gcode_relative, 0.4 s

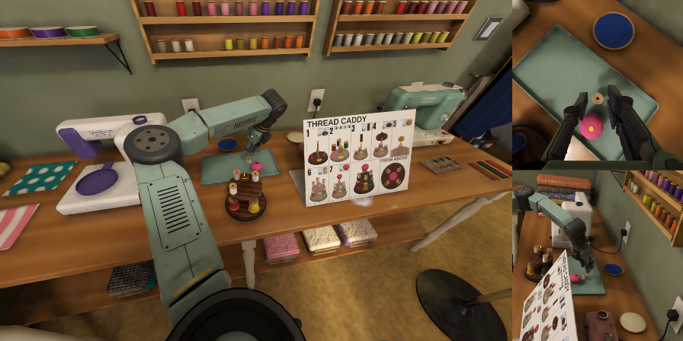R 836 -141 84, 34 26 -90, 60 -80 0, 33. Base. Camera 236 -20 537, 71 -18 -68, -25 -97 0

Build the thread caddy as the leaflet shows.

G91 G1 X1.0 Y-0.5 Z-10.5 A0.1 B-0.2 C0.3 S32.6
